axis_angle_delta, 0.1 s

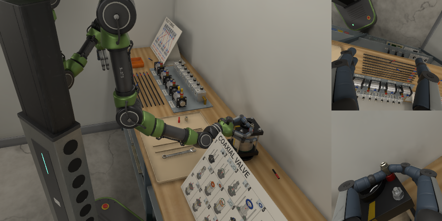R 491 -581 1040, 58 -82 1, -76 -54 -35, 24, tips 0 -9 126, 12 12 128, -12 50 147. L 414 320 1123, 0 0 -100, 42 91 0, 126, tips 0 75 145, 12 -74 147, -12 -74 147. Base. Camera -518 -900 1780, 65 52 -55, 63 -78 1

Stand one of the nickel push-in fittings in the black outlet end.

right position: 0.1 0.0 0.0; rotation: 0.58 -0.81 -0.01 0.3; gripper: 2.2; thumb: 0.0 0.0 -0.1; index: 0.0 -0.4 -0.2; middle: 0.0 0.4 0.1
left position: 0.0 0.0 0.0
base: 0.0 0.0 0.0
